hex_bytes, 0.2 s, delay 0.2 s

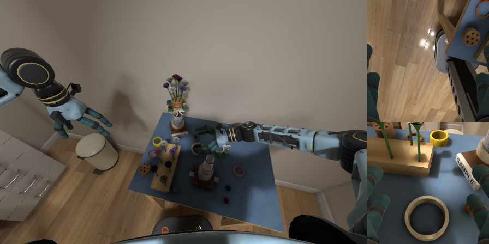R 76 558 336, -91 41 5, 5 0 100, 93, tips 19 -55 131, 19 54 131, -19 54 131, -19 -54 131. L -325 370 266, 0 100 0, 100 0 7, 112, tips 19 66 131, 19 -66 131, -19 -66 131, -19 66 131. Base. Camera 650, 0 78 63, 100 0 0

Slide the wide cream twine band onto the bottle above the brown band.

6DF7F787980080080062280082C7FD8007CB7FD8007B97FC8008347FD800800800800800800000800800800800800800800800800800800800800800800
